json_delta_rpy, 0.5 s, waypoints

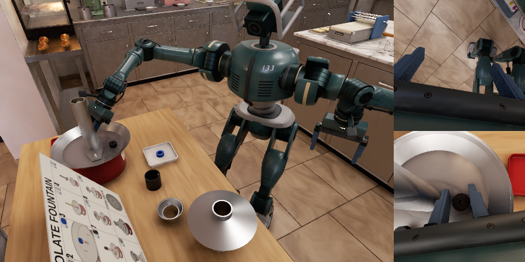R 627 -419 130, 69 -14 -71, -20 -98 0, 30. L 279 359 151, 0 0 -100, 0 -100 0, 110. Base. Camera 1002 349 668, -66 -47 -58, -56 83 -2

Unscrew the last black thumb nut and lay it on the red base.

{"right": {"position": {"x": -10.8, "y": -2.3, "z": 1.5}, "rotation": {"roll": 0.1, "pitch": -0.1, "yaw": -2.5}, "grip": 0.31}, "left": {"position": {"x": 0.2, "y": 0.0, "z": -0.1}}, "base": {"forward": 0.0, "left": 0.1, "turn_left": 0.0}}
